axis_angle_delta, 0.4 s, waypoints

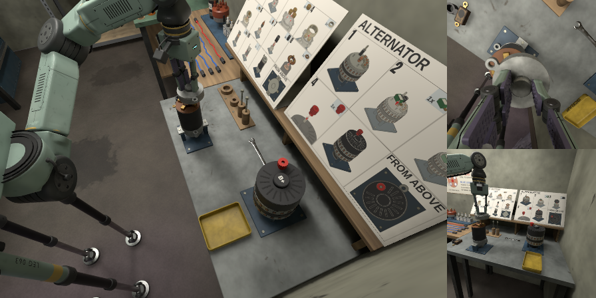R 640 129 255, 1 -1 -100, 62 -78 2, 26. Base. Camera 562 -398 679, 17 54 -82, 93 -35 -4

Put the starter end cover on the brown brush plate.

position: -1.3 1.9 -2.7; rotation: 0.44 0.88 -0.18 0.5; gripper: 1.7
base: 0.0 0.0 0.0
